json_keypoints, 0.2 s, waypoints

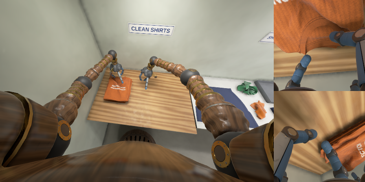R 774 -10 933, -14 31 -94, -19 93 33, 20, tips 0 -20 179, 146 0 157, 0 20 179, -146 0 158. L 795 296 957, -8 -2 -100, -55 83 3, 66, tips 0 43 179, 146 0 157, 0 -43 179, -146 0 158. Base. Head 5 60. Camera 107 7 1820, 49 4 -87, 9 -100 0
{"right": {"points": [790.7, -46.9, 1046.0, 778.2, -28.9, 926.3, 770.5, 8.3, 939.5], "thumb": [0.0, -20.2, 179.0], "index": [146.1, 0.0, 157.5], "middle": [-0.2, 19.6, 178.8], "ring": [-145.5, 0.0, 157.5]}, "left": {"points": [804.1, 298.2, 1076.8, 771.0, 331.8, 958.4, 818.5, 260.4, 956.0], "thumb": [0.0, 42.9, 179.0], "index": [146.1, -0.4, 157.2], "middle": [0.1, -42.6, 179.2], "ring": [-146.0, 0.0, 157.6]}, "base": [0.0, 0.0, 0.000], "head": [0.086, 1.047]}

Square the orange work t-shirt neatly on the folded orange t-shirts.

{"right": {"points": [791.0, -46.1, 1046.2, 778.6, -28.5, 926.4, 770.7, 9.5, 939.8], "thumb": [0.0, -20.8, 178.7], "index": [145.5, 0.0, 157.5], "middle": [-0.2, 19.5, 178.8], "ring": [-145.5, 0.0, 157.8]}, "left": {"points": [809.4, 288.1, 1061.7, 768.3, 314.1, 944.0, 830.1, 255.3, 940.4], "thumb": [0.0, 42.8, 179.5], "index": [145.5, -0.5, 157.4], "middle": [0.1, -42.7, 179.2], "ring": [-145.1, 0.0, 158.1]}, "base": [0.2, 0.3, -0.001]}
